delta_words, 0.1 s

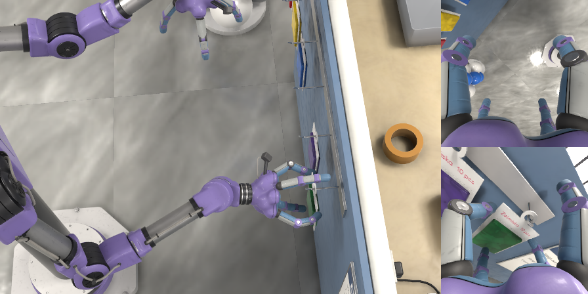R 145 1806 702, 97 22 6, 6 0 -100, 105, tips 0 -62 179, 116 0 177, 0 62 179, -117 0 176. L -159 1634 1171, 0 100 0, 13 0 -99, 195, tips 0 110 179, 110 0 179, 0 -110 179, -110 0 179. Camera 1897, -6 90 43, 100 6 0

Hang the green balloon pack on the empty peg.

R right 12 down 4 tipaway 0 close 15t500509498i500500500m500487498r500500500 L right 0 tipaway 0
